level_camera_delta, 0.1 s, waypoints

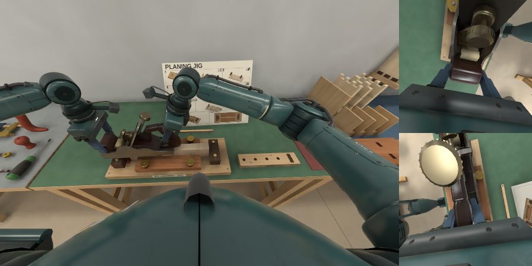R -120 355 303, -43 90 -3, -6 1 100, 26. L -332 376 289, 0 100 0, 6 0 -100, 64. Base. Head 0 49. Camera 508, 0 75 66, 100 0 0

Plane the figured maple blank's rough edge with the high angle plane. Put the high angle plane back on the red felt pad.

R469507496500499500475 L467500496500501502490 B500500501 E502499
